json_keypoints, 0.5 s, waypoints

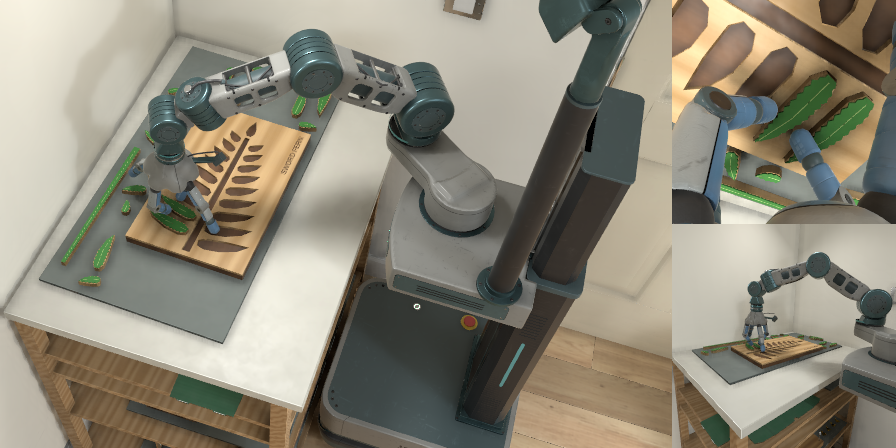R 632 144 54, 5 -2 -100, 32 95 0, 23, tips 0 -21 157, 111 0 149, 0 21 157, -111 0 148. Base. Camera 91 1109 1491, 11 -58 -81, -95 -29 8
{"arm": {"points": [626.1, 146.6, 174.1, 625.0, 123.8, 54.3, 638.6, 164.7, 54.2], "thumb": [0.0, -21.3, 157.5], "index": [110.7, 0.0, 148.6], "middle": [0.0, 20.8, 157.2], "ring": [-110.7, 0.0, 148.3]}, "base": [0.0, 0.0, 0.000]}

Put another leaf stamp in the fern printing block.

{"arm": {"points": [625.9, 146.4, 183.4, 624.7, 123.1, 63.7, 638.7, 165.3, 63.5], "thumb": [0.0, -21.4, 157.4], "index": [122.2, 0.0, 139.8], "middle": [0.0, 21.2, 157.3], "ring": [-122.2, 0.0, 139.6]}}
